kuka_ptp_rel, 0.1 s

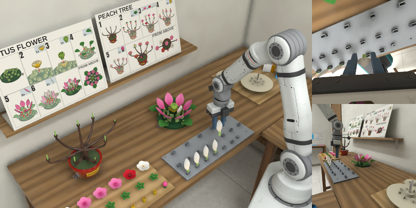R joints 25 20 125 0 37 9, 428 -171 109, -4 2 -100, -55 -83 1, 31. Torso joints 453. Camera 59 990 1188, 40 -67 -63, -86 -52 1

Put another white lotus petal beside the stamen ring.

PTP_REL {A1 -0.13, A2 1.23, A3 -4.77, A4 0.50, A5 3.08, A6 10.94}
GRIP(28.5)
